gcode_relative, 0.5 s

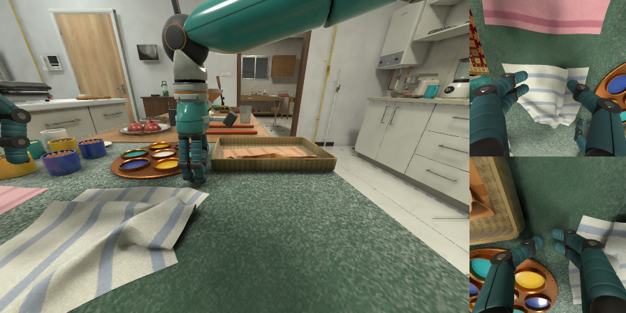R 495 76 16, 1 0 -100, -100 9 -1, 12, tips 0 -15 145, 12 13 146, -12 16 146. L 345 289 104, 0 0 -100, 100 0 0, 60, tips 0 39 146, 12 -38 147, -12 -38 147. Base. Head 0 22. Camera 189 0 178, 93 0 -37, 0 -100 0

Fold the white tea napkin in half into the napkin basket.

T1 G91 G1 X-12.3 Y3.8 Z32.6 A0.0 B0.0 C2.3 S13.6
T1 M100 (index) 0.0 1.4 1.1
